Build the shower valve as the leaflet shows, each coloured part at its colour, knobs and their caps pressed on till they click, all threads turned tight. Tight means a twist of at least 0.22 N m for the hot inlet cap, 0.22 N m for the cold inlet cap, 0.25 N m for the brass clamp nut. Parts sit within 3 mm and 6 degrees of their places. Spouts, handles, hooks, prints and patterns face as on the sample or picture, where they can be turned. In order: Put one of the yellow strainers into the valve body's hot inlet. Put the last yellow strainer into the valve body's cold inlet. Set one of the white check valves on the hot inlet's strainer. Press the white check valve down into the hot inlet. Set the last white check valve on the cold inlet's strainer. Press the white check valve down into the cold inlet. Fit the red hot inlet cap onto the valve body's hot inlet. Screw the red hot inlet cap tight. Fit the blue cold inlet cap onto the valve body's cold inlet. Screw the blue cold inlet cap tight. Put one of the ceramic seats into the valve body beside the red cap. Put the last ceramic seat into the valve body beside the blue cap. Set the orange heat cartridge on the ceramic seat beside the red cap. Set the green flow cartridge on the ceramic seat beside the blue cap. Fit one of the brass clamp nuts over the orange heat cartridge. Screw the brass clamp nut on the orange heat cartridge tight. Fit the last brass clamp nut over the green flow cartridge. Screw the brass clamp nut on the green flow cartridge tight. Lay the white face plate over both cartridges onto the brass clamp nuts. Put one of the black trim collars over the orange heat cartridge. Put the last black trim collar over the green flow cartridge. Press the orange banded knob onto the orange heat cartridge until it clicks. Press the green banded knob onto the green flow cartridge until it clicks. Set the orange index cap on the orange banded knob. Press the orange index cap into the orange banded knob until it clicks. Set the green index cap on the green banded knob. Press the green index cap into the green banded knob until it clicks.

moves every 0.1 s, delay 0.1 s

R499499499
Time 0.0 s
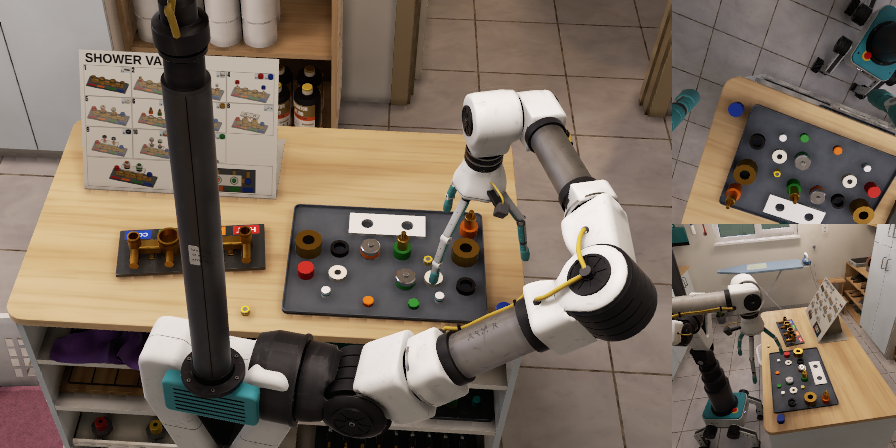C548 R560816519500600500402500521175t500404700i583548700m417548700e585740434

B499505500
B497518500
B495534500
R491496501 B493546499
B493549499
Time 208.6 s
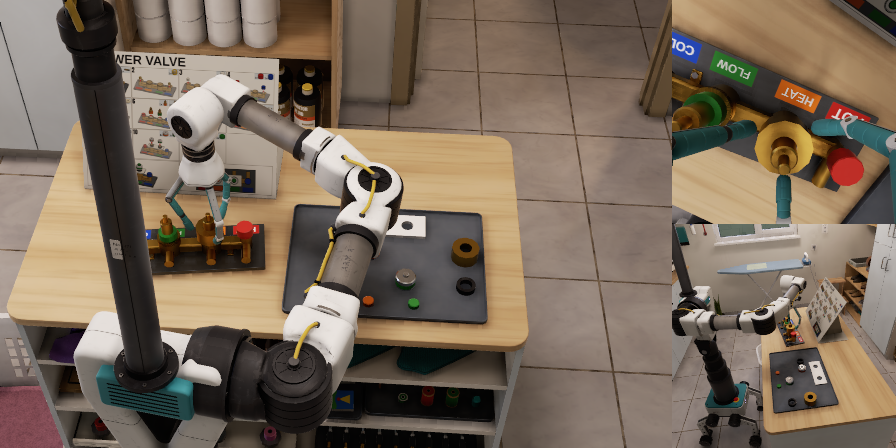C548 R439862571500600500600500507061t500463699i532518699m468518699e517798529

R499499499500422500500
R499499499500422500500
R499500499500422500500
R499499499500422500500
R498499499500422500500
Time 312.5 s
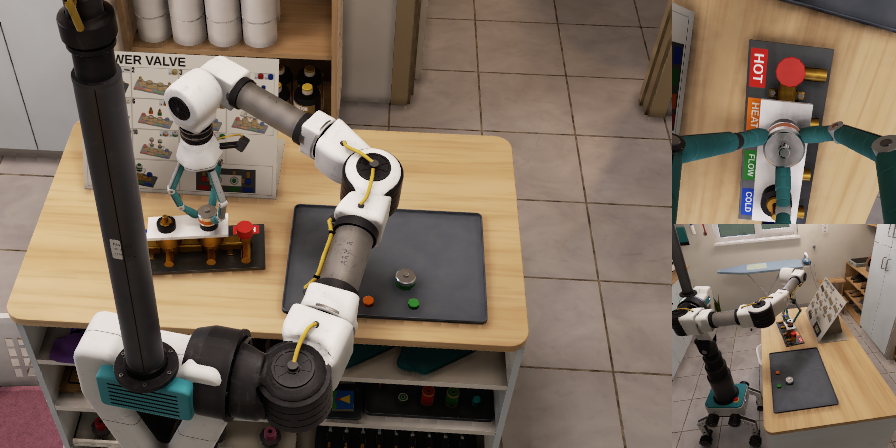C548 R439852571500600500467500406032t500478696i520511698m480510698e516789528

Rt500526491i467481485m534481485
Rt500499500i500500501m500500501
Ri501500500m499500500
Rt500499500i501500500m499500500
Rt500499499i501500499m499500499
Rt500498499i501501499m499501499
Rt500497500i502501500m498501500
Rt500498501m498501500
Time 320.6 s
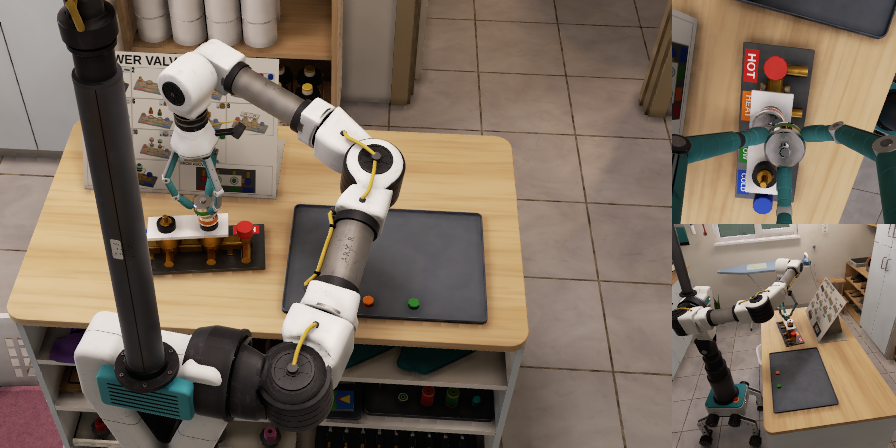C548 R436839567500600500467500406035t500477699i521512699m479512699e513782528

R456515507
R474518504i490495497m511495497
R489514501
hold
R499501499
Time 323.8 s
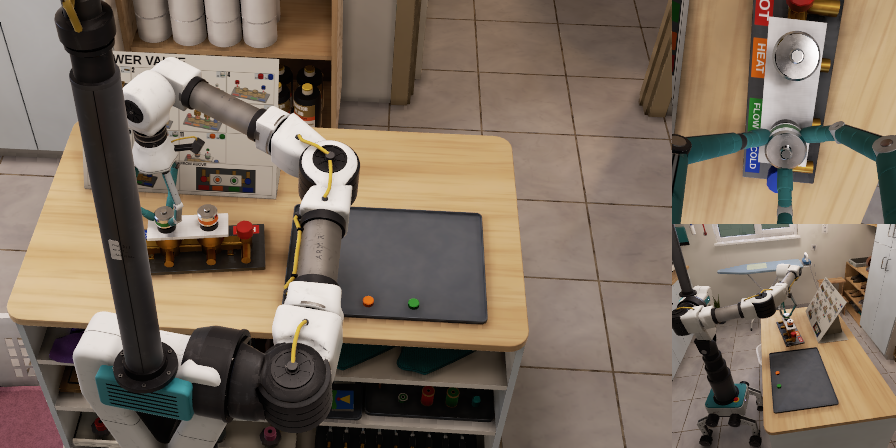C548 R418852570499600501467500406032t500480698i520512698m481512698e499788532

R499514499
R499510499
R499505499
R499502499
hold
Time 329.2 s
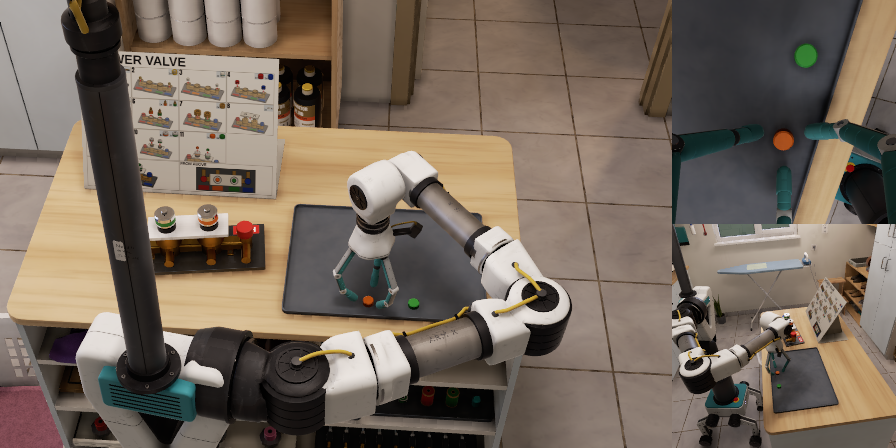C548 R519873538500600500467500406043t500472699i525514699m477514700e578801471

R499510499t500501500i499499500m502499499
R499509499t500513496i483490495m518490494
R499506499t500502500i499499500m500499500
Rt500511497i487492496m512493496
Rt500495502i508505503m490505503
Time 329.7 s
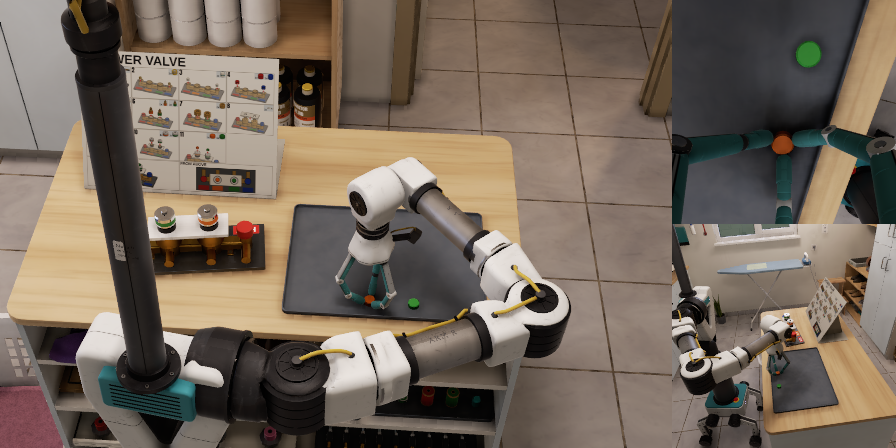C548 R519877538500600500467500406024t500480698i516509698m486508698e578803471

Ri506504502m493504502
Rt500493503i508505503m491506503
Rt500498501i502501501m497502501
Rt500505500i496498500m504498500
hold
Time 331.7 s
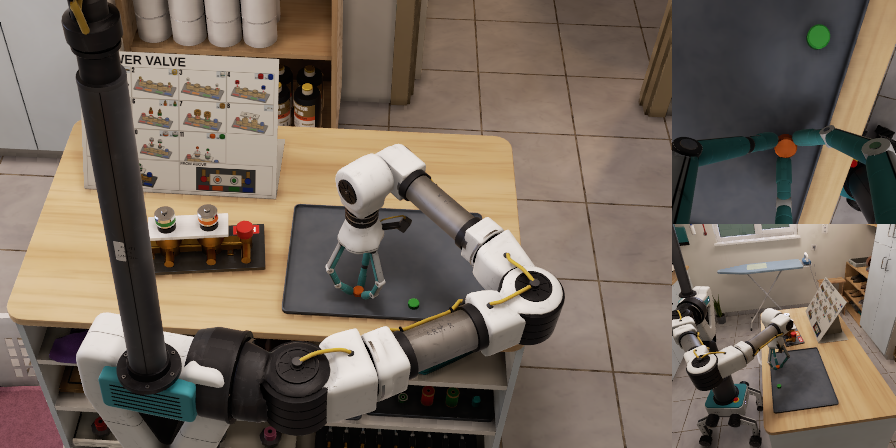C548 R512870541500600500467500406017t500487699i514508699m487508699e576801476

R441467525e470484553
R439468526
R439471526
R438472527
R438472527
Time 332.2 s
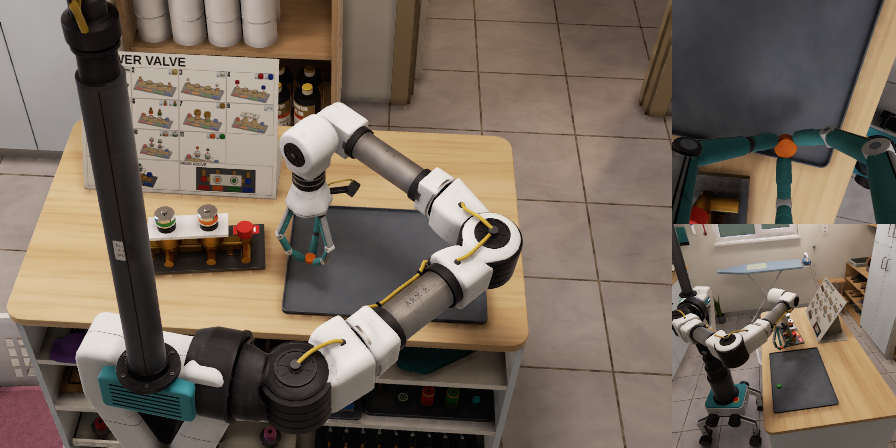C548 R488857551500600500467500406017t500487699i514508699m487508699e562795499

R438473527
R437475527
R437476528t500509498i485493495m515494495
R436477528
R438480527
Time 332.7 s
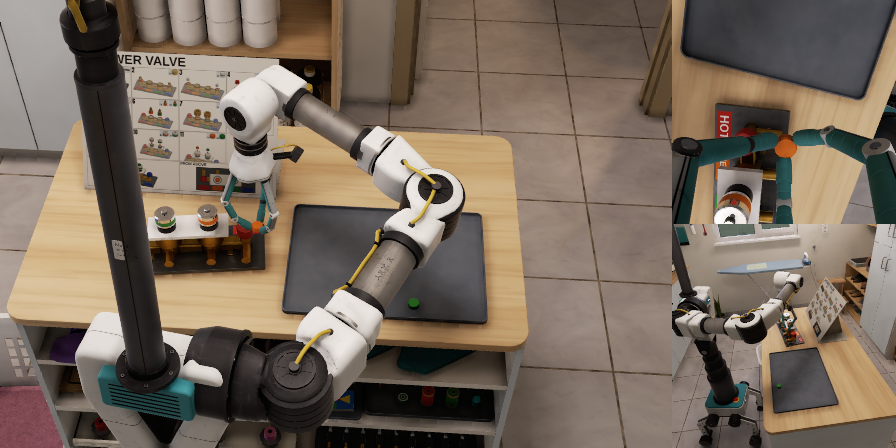C548 R462847562500600500467500406017t500487699i514508699m487508699e540789517

R440484526
R449491521
R463500515
R478505508
hold
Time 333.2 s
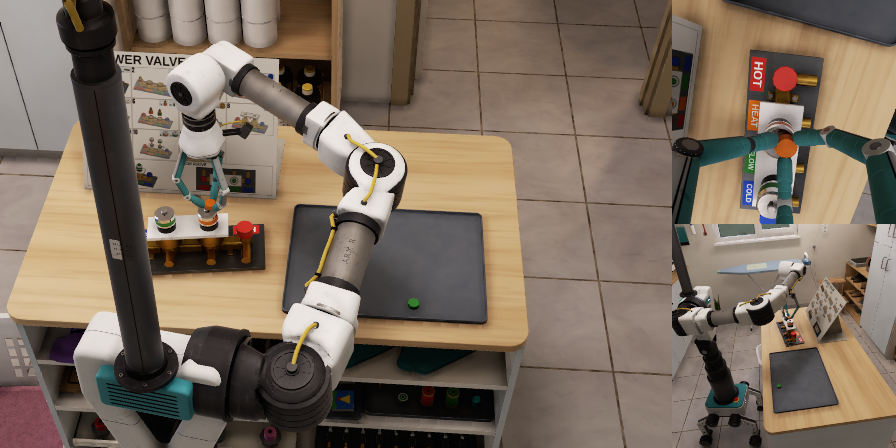C548 R441843571500600499467500406017t500487699i514508699m487508699e518785527

hold
hold
hold
R499501501
R499502502
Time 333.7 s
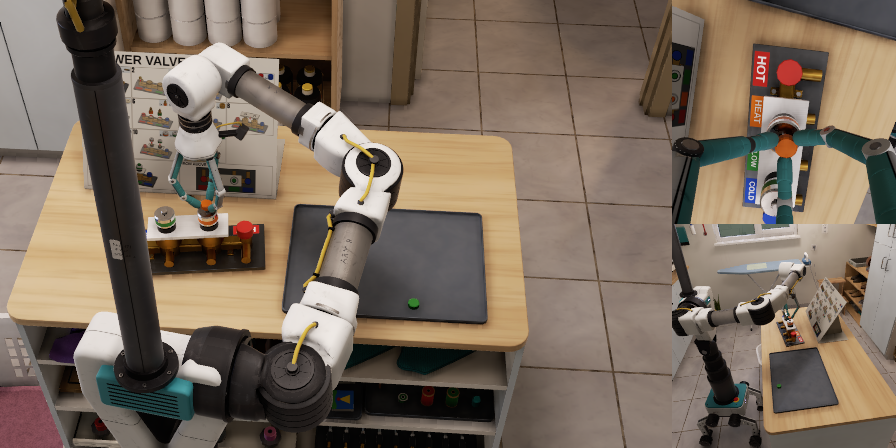C548 R439844571500600500467500406017t500487699i514508699m487508699e516786528

R499503501
R499504500
R498504499t500508497i484493494
R499504499
R499504499
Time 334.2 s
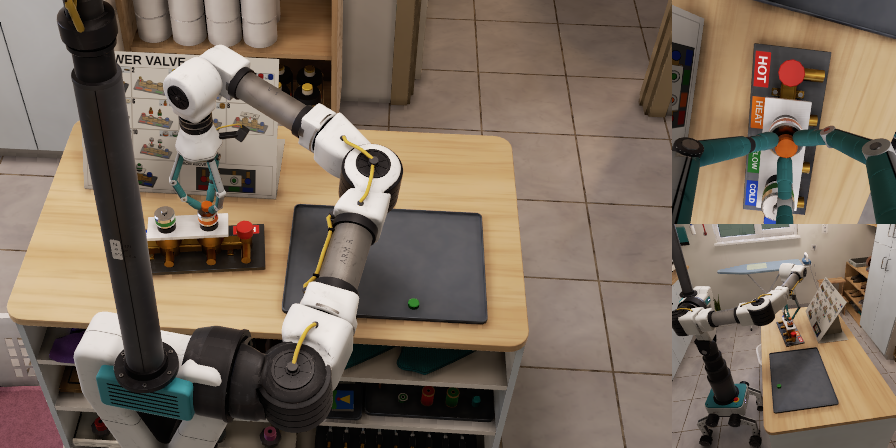C548 R439846572500600500467500406017t500488699i514509699m487508699e516787528

R499504499
hold
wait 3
Rt500504499i492496498m507497498
Rt500499500i500500501m500500501
Ri501500500m499500500
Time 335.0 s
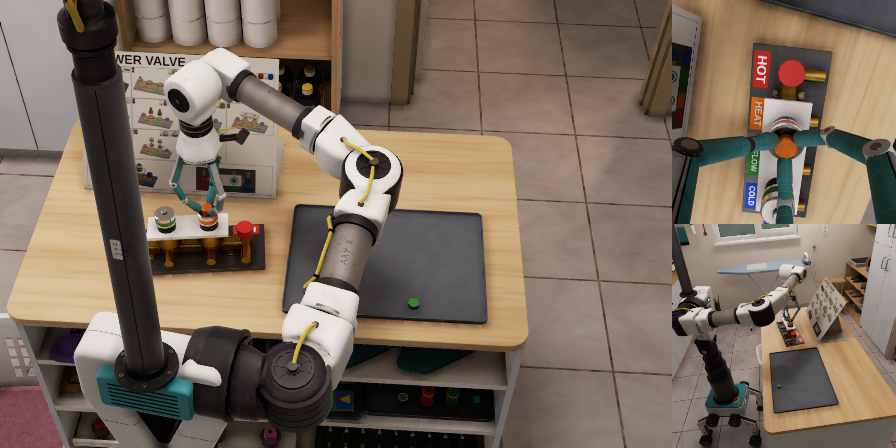C548 R440847572500600500467500406017t500487699i514509699m487508699e516787528

Rt500498500i501501500m499501500
Rt500498500i501501499m499501499
Rt500497500i502501500m498501500
Rt500497500i503502500m497502500
Rt500496500i502501500m498501500
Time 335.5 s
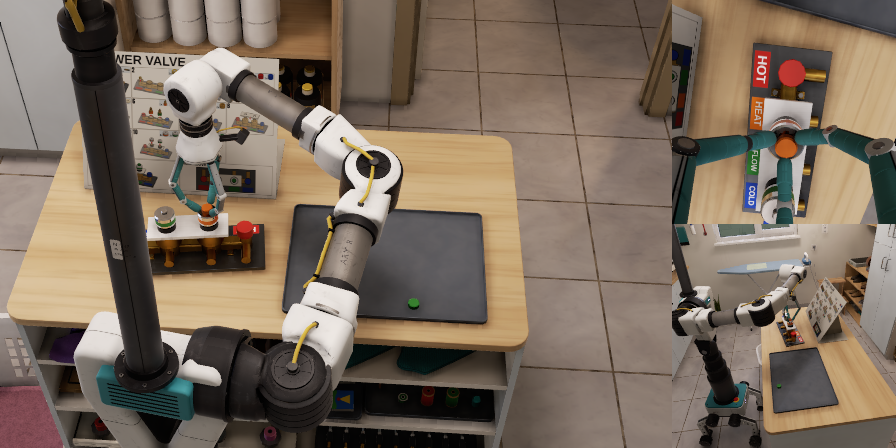C548 R439847572500600500467500406023t500484699i516510700m484510699e516787528

Ri501500500
hold
R499496499
R499490499
R498488499t500499501
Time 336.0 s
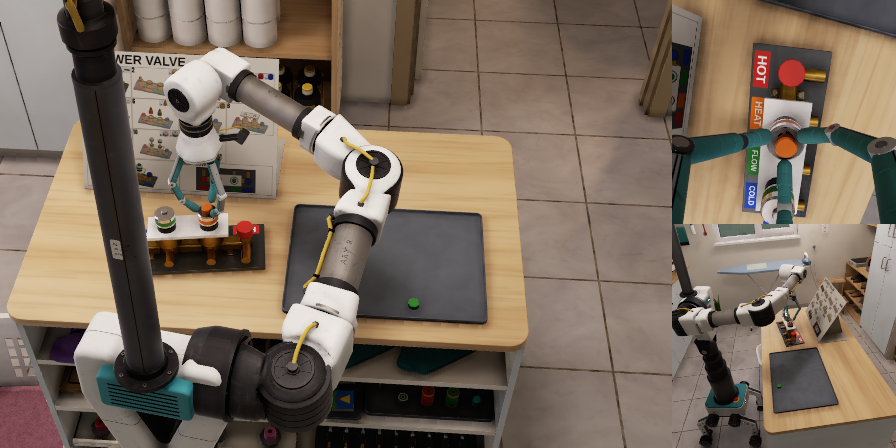C548 R440847572500600500467500406028t500480699i518511700m482511699e516787528

R498490499
hold
hold
hold
Rt500504500i497498500m502498500
Rt500510500i492495500m507495500
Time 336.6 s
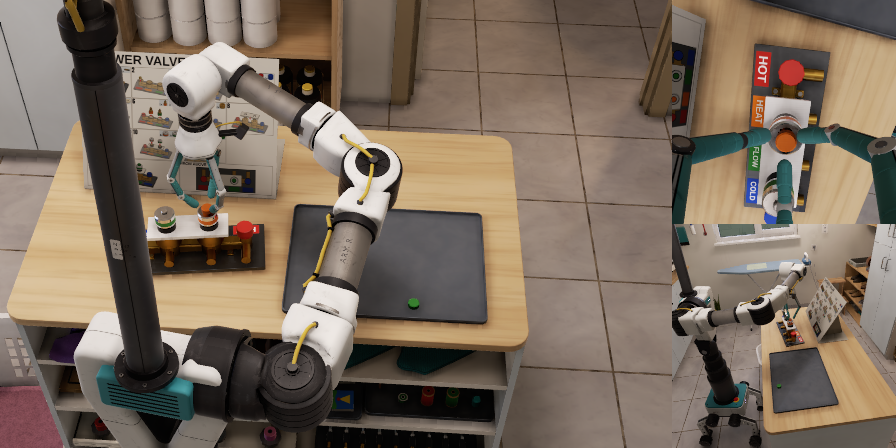C548 R439844572500600500467500406029t500479700i518511700m482511699e516786528

Rt500503499i498498499m501499500
Rt500515495i482489493m518490494
Rt500503500i498499500m502499500
Rt500502501i499500502m502499501
Rt500499501i500500501m501500501
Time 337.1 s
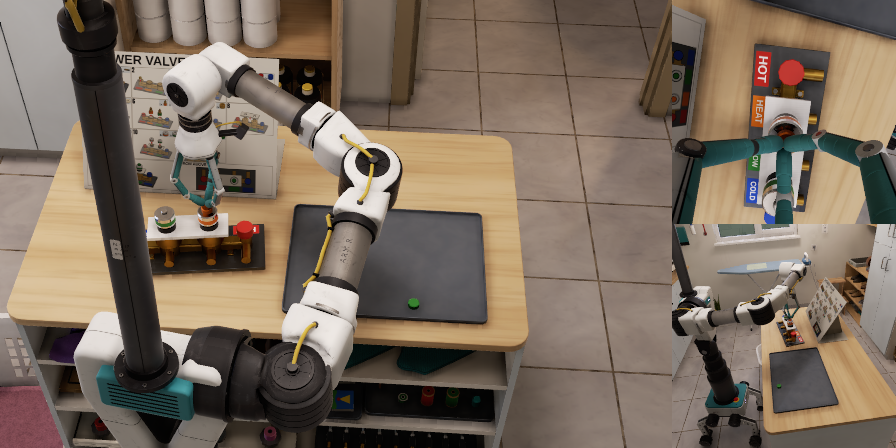C548 R439844572500600500467500406001t500493697i505503697m494503697e516786528

Rt500520492i475485488m525485488
R499500499t500505499i494496498m505497498
R499504499t500497502i503502502m496502502
R499508498
R499512498
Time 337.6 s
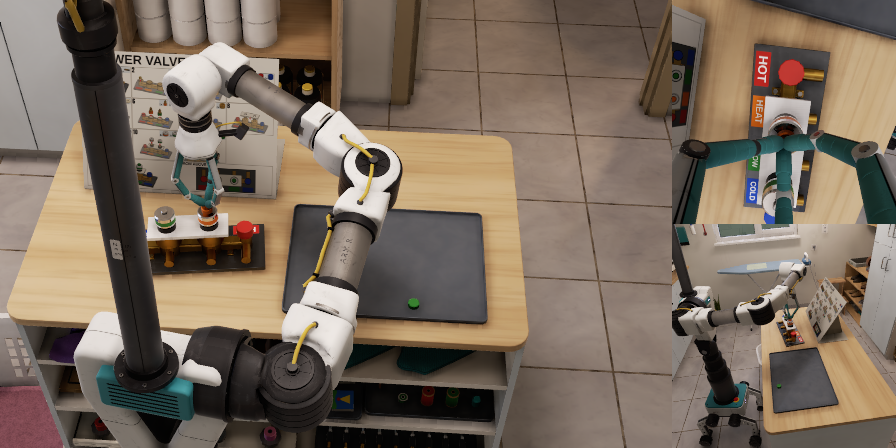C548 R439844572500600500467500406000t500493699i506503698m494503698e516786528

R500513498i502502501
R500515499m499502501
R500516499i503503502m498503502
R500517499i503504502
R500515499t500499500i503504503
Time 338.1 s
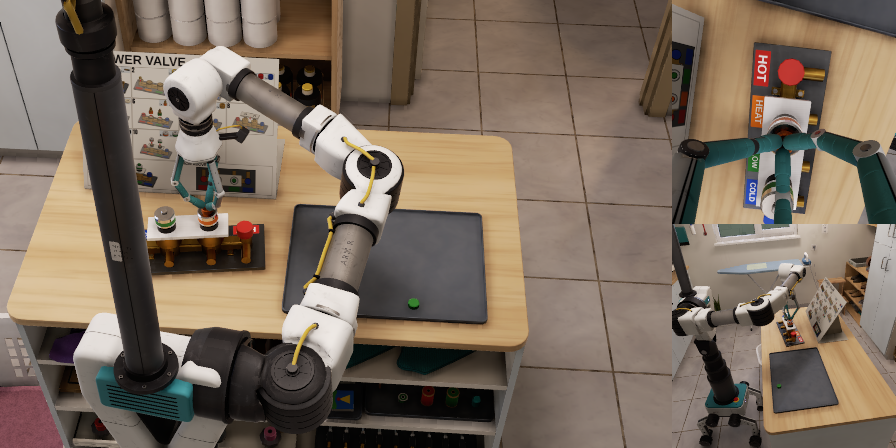C548 R439846571499600501467501406002t500491699i506502698m493503698e516787528

R500508499t500505498i496499499m504499499
R500502499t500506498i494498499m506498499
R500500500
Ri495498499
R499500498
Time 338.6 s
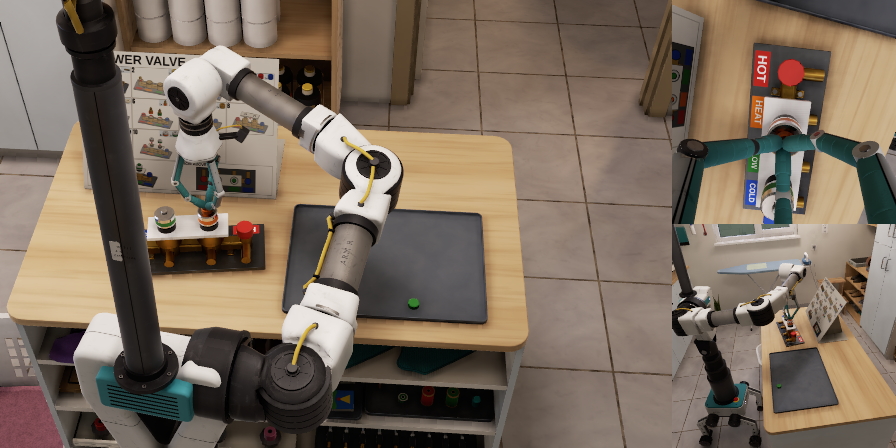C548 R439846572500600500467500406000t500492698i505502697m494502697e516787528

hold
Rm505498498
hold
R500497498t500503499i498499499m503499499
R502491497t500495500i505503500m496503500
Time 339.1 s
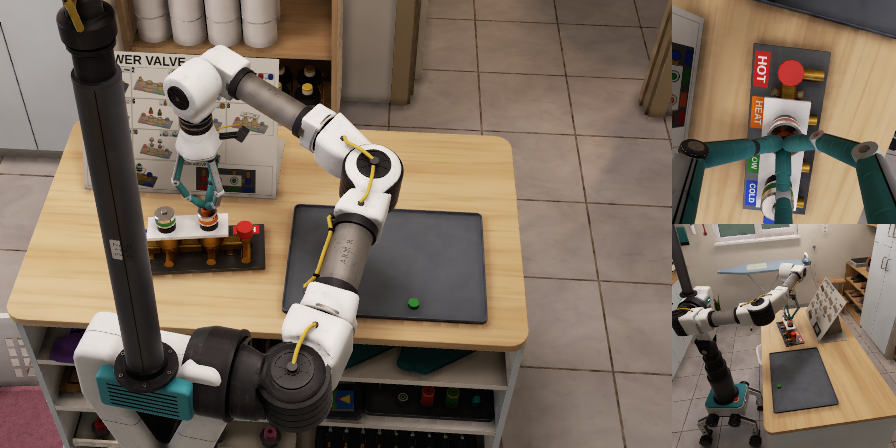C548 R440846572500600500467500406000t500493698i504502698m495502698e516787528

R511487494t500487501i513508502m488508502
R524485489500499500500t500484501i515509502m485509502e524492489
R540489483
R553495479
R559502476500499500500
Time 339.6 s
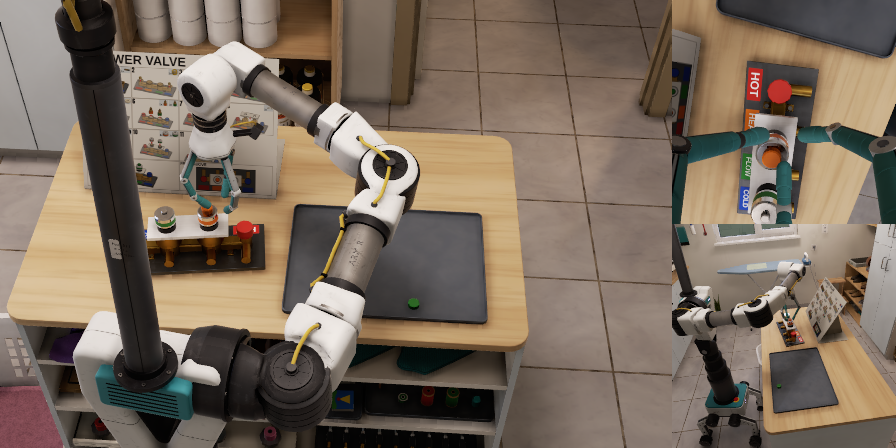C548 R449841568500600500468500405034t500476699i520511700m480512700e523784525

R562507476
R562510475499498500500
R561512475
R561515475499498499500
R560516476
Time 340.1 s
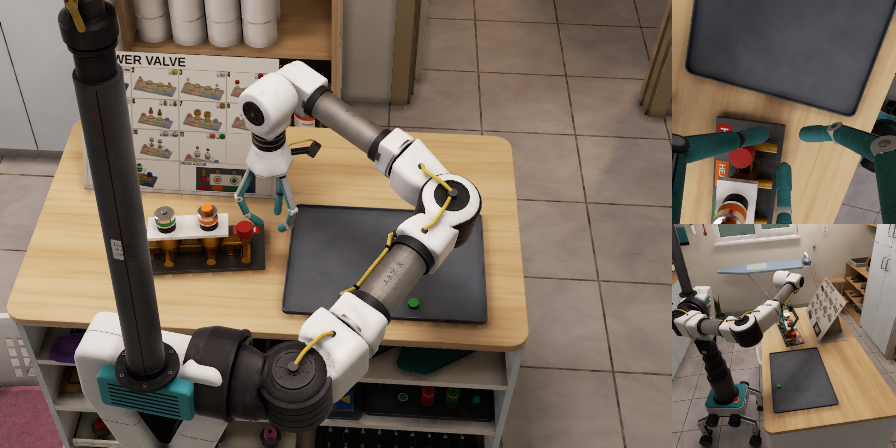C548 R475845559499600500469500405035t500476699i521512700m479512700e546788512

R560516476500498499500
R560517475
R560518475
R560519476499499500500e536510446
R560520476499498500500e532509445
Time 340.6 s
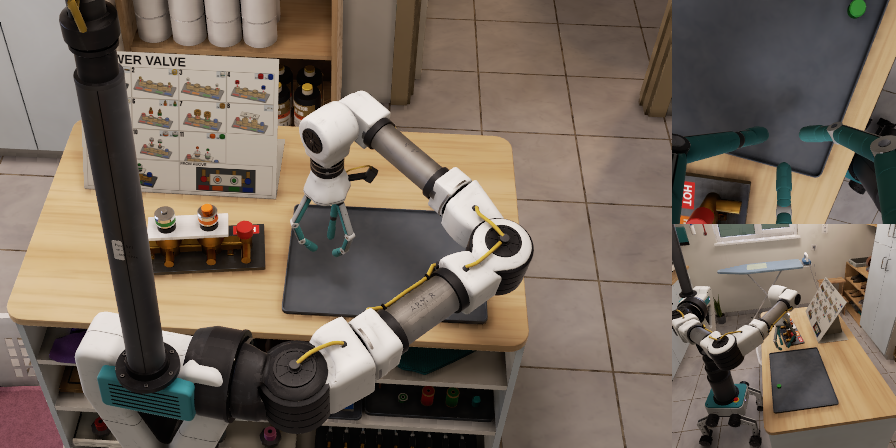C548 R501852550500600501471501404035t500476699i521512700m479512700e565794494

R560521476e528510445
R559522476500498499500
R558524476
R555525478
R552526480500499500500
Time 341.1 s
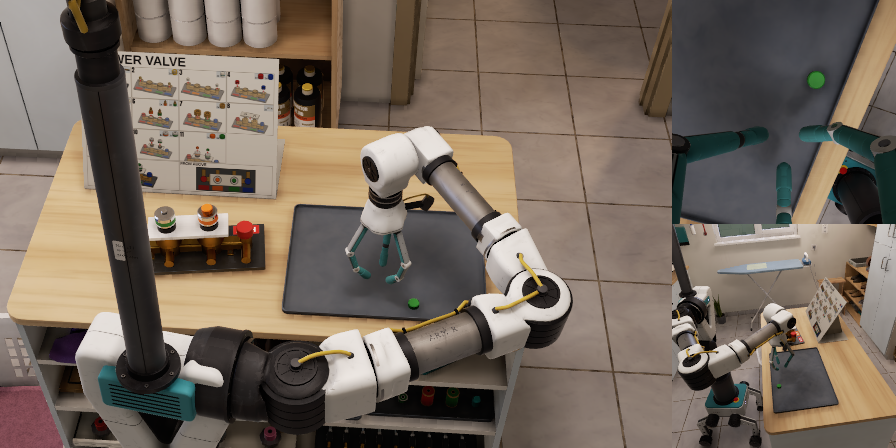C548 R526862541500600500474500404035t500476699i521512700m479512700e577798472

R541524483
R528522488500499499500
R515516493500499499500
hold
hold
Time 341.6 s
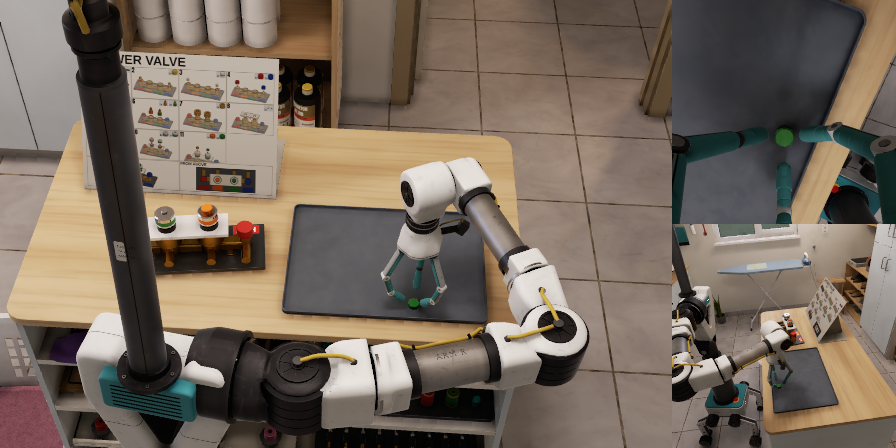C548 R541872536500600500475500403035t500476699i521512700m479512700e582802458

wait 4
R498499500
hold
hold
hold
R499505499
R499510500
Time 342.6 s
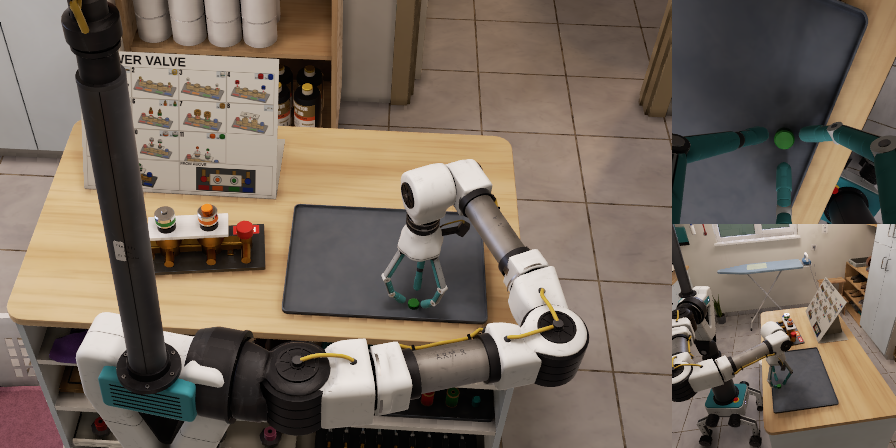C548 R541872537500600500475500403035t500476699i521512700m479512700e582802458

R499513499
R499511500
R499507499
hold
hold
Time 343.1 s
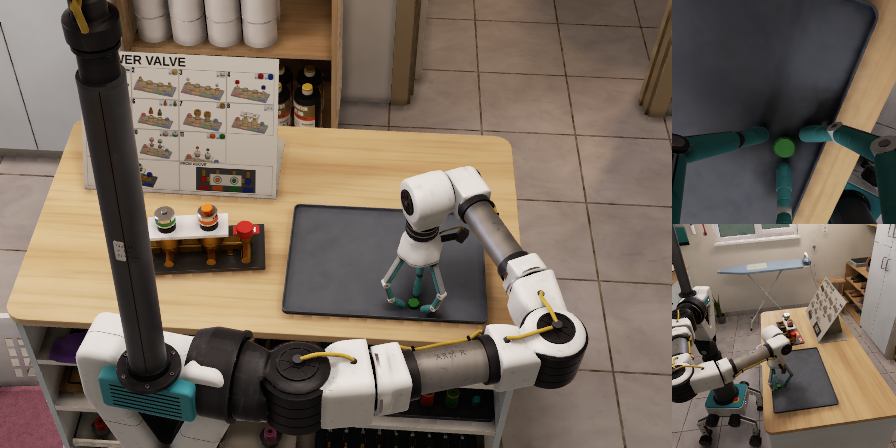C548 R541877537500600500475500403035t500476699i521512700m479512700e582803458

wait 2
Rt500502500i498499500m503499500
Rt500504500i496498500m504498500
Rt500504500m505498500
Rt500504500i496498500m505497500
Rt500504500i496498500m505497500
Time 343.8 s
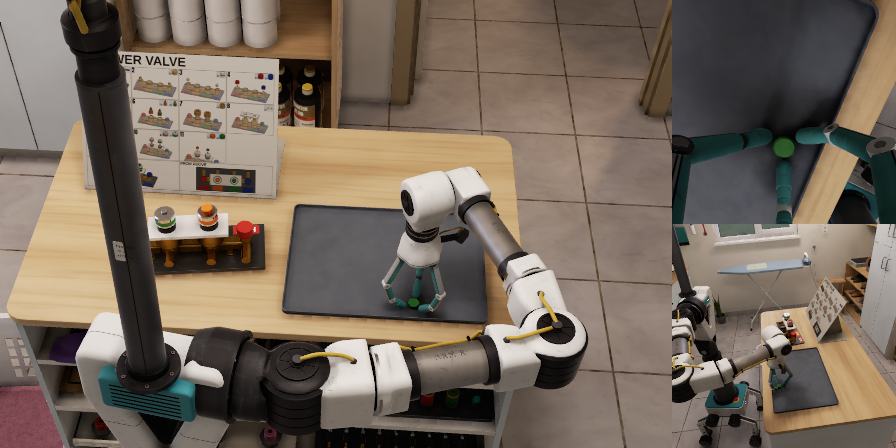C548 R541877537500600500475500403028t500480699i517510699m481511700e582803458

Rt500504500i496498500m505497500
Rt500504500i496498500m505497499
Rt500504500i496497500m506497499
Rt500501500i499499499m502499499
Rt500504498i494496497m507496497
Rt500508497i488493496m512493496
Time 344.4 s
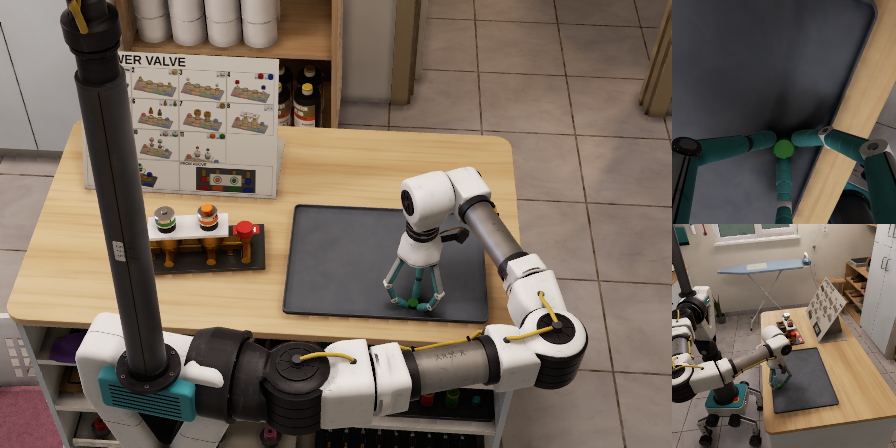C548 R541877536500600500475500403019t500485700i513508700m485509700e582803457

Rt500511496i486492495m515492495
R498498500t500510497m514492495
R497494500
R493489501
R484483504
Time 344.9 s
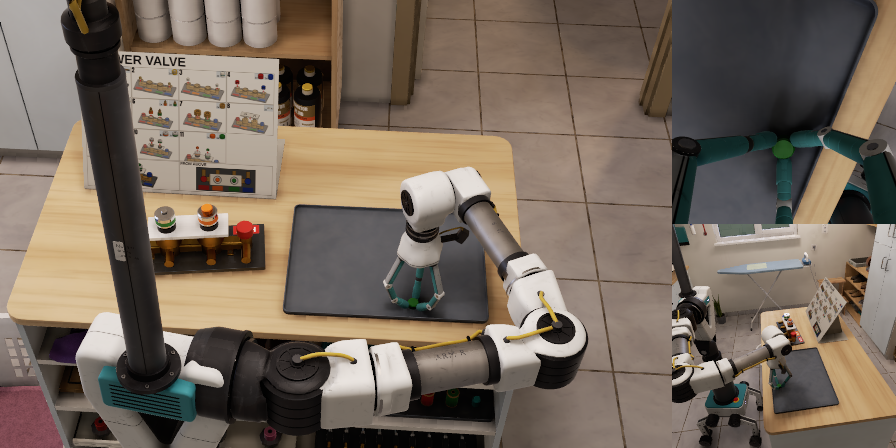C548 R541877537500600500475500403017t500486699i512507699m486508699e582803458

R473479507
R459476512e494492528
R448473515
R441472517
R438472518
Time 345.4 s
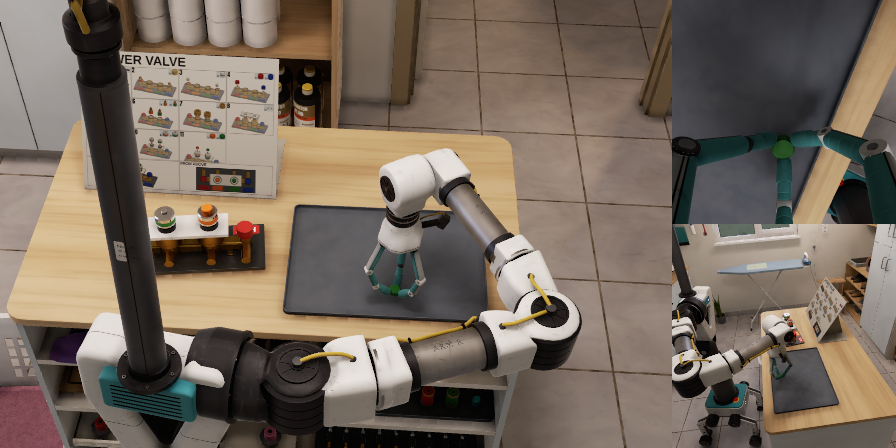C548 R530869540500600500475500403017t500486699i512507699m486508699e579801467

R437474518
R436475518
R436476518i487493495m513491495e472487550
R436476518
R436477518
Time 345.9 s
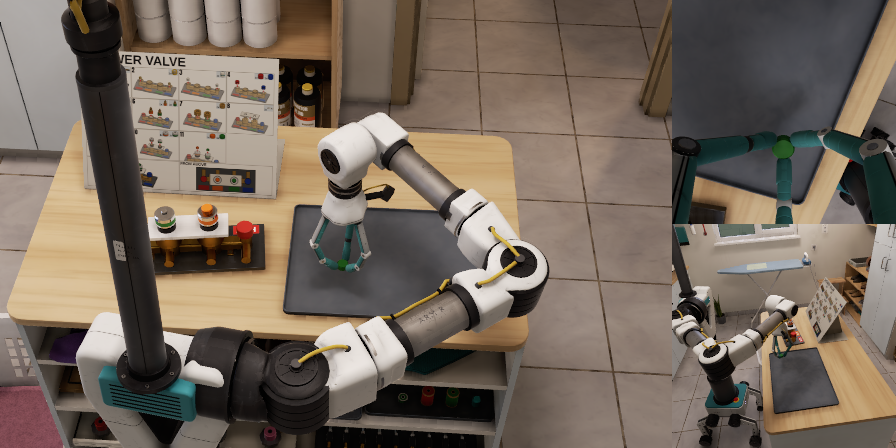C548 R504858547500600500475500403017t500486699i512507699m486508699e569797488

R436478518
R436479518
R435479518
R435480518
R435480519
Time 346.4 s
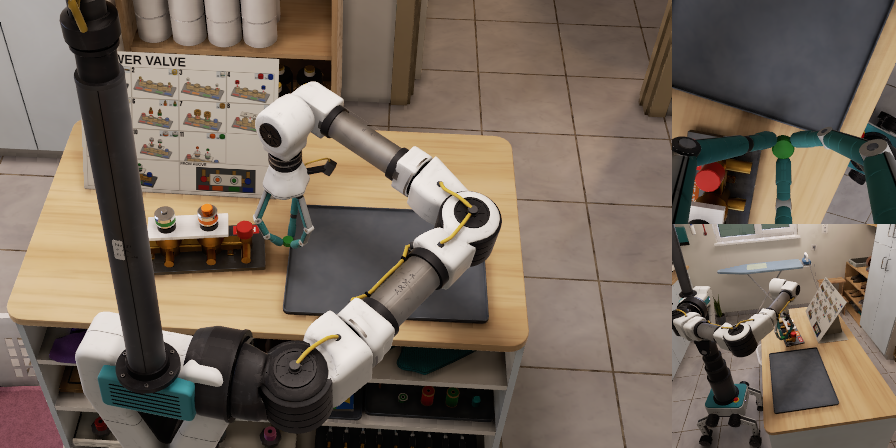C548 R478850554500600500475500403017t500486699i511507699m485508699e552791508

R435482519
R434483519
R434484518
R434485518
R434487518
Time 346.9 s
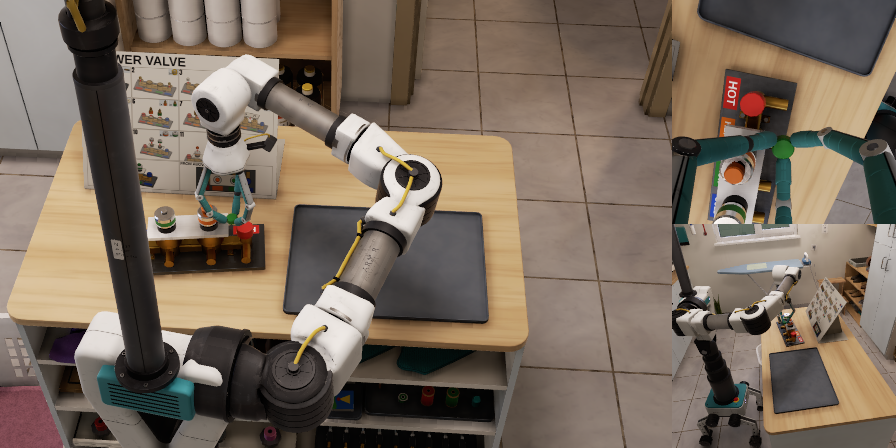C548 R451842561500600499475499403017t500486699i511507699m485508699e528786523

R434490519
R438497518
R444504516
R460511511
R477515506501500501500
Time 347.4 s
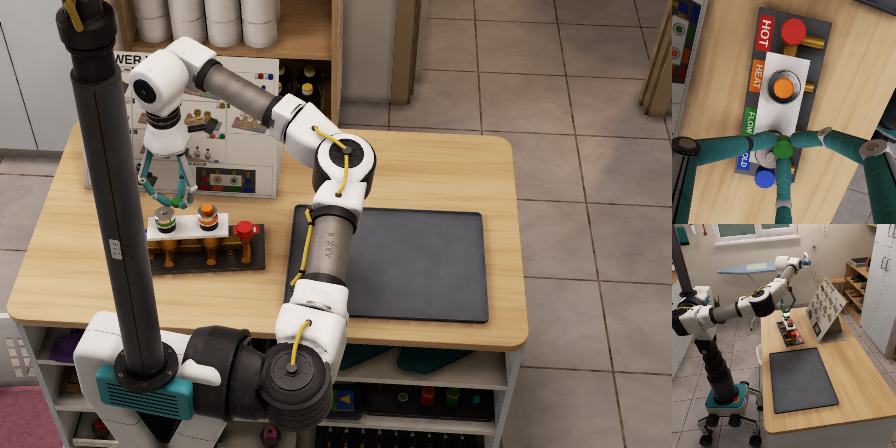C548 R424840568500600499475499403017t500486699i511507699m485508699e503783531

R491512502
hold
R499501499
hold
hold
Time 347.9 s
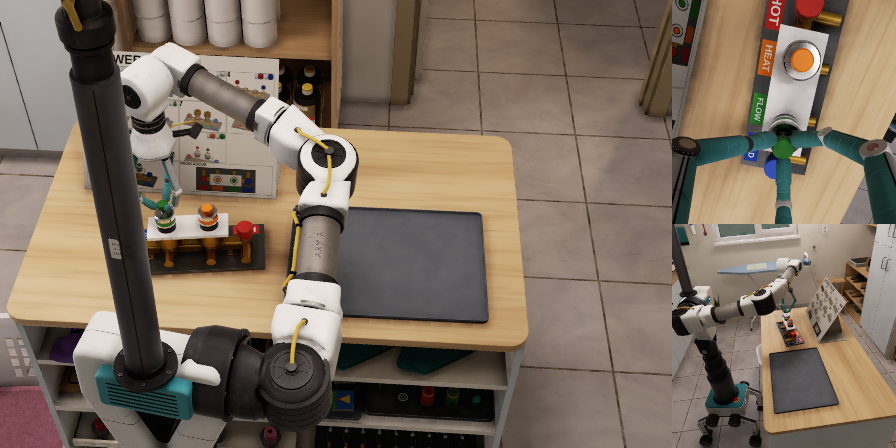C548 R419844570500600500475500403017t500486699i511507699m485508699e498785532

Ri488492495
hold
hold
R499500499
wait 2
R500501498
R500502498
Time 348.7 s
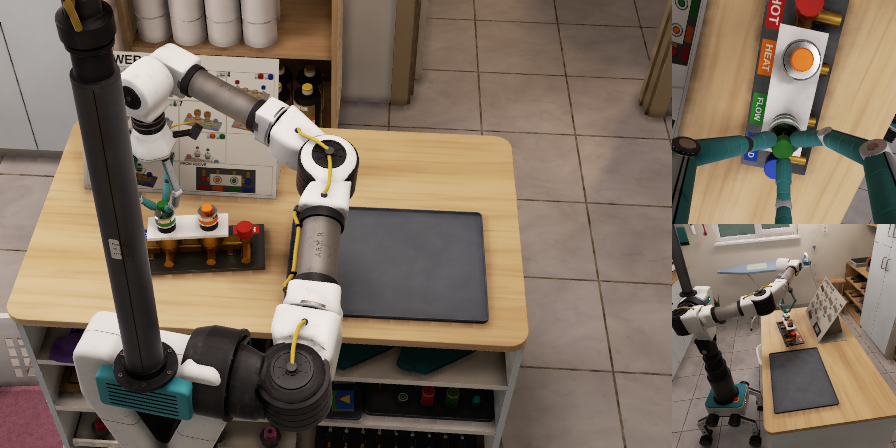C548 R418844570499600500475500403017t500486699i512507699m485508699e498785532

R500503498
R500503498
R499504499
R499504499
R499505499
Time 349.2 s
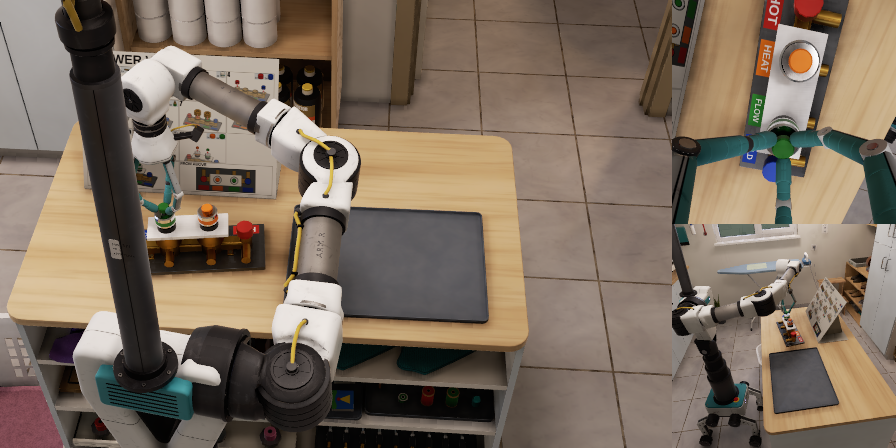C548 R419845570499600500475500403017t500486699i512507699m485508699e499786532

R498504499
hold
R499501499
R499500499
hold
